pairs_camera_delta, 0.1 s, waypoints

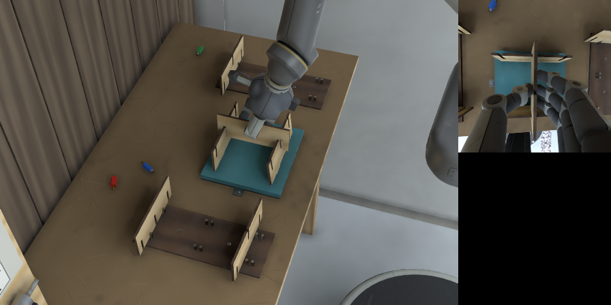R 59 -65 1544, -25 48 84, 36 -76 54, 0, tips 0 -13 175, 30 10 178, 0 10 177, -30 10 177. Base. Camera 2083, -3 -67 -74

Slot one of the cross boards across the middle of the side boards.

position x=+1 y=+12 z=+13 rotation rx=+0.6 ry=+0.3 rz=+0.2 thumb thumb_x=+0 thumb_y=+24 thumb_z=-13 index index_x=+0 index_y=-15 index_z=-7 middle middle_x=+0 middle_y=-12 middle_z=-5 ring ring_x=+0 ring_y=-12 ring_z=-5 | base forward=+0 left=+0 turn_left=+0.0
